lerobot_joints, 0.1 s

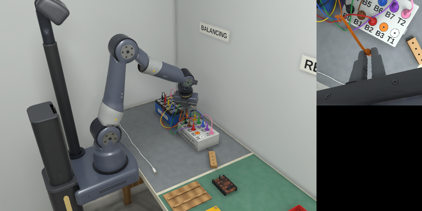R joints 2 24 96 14 51 -52, 501 26 223, 19 18 -96, 66 -75 -1, 10. Torso joints 550. Base. Camera -210 -995 966, 41 77 -49, 87 -49 -4
{"j1.pos": 2.2, "j2.pos": 23.7, "j3.pos": 95.6, "j4.pos": 14.4, "j5.pos": 50.6, "j6.pos": -51.9, "grip.pos": 9, "t1.pos": 549.7, "forward.pos": 0.0, "left.pos": 0.0, "turn_left.pos": 0.0}

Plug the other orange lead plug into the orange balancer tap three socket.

{"j1.pos": 6.6, "j2.pos": 27.8, "j3.pos": 94.5, "j4.pos": 27.5, "j5.pos": 44.2, "j6.pos": -66.9, "grip.pos": 0, "t1.pos": 549.7, "forward.pos": 0.1, "left.pos": 0.0, "turn_left.pos": 0.0}
